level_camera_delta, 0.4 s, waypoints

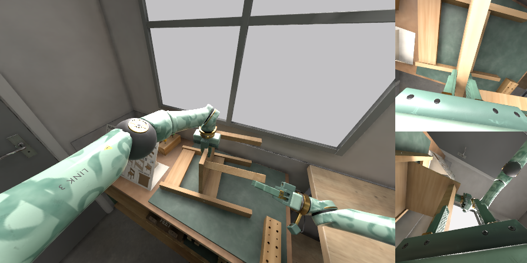R 219 447 276, -89 -7 45, -23 -78 -58, 61. L 41 462 447, 0 100 1, 95 0 -33, 20. Base. Head 3 36. Camera 735, 0 59 80, 100 0 0

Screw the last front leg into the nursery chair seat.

R502497502577507461460 L500501499500503500480
